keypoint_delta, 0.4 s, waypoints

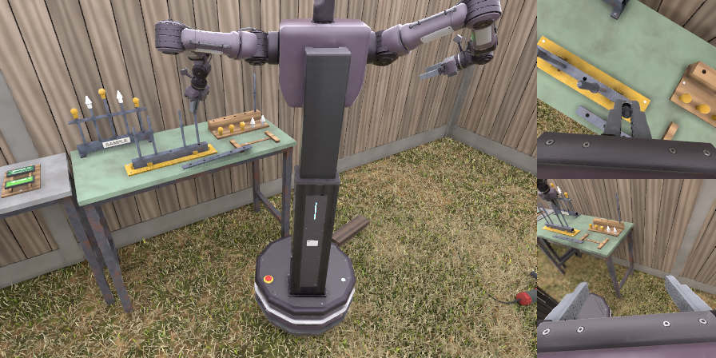R 671 431 1442, -74 50 46, 53 0 85, 110. L -349 600 1476, -32 92 22, 57 0 82, 11. Base. Camera 1615, 0 56 83, 100 0 0

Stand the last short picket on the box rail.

R500500500 L500505500494499491507499509 B500500500
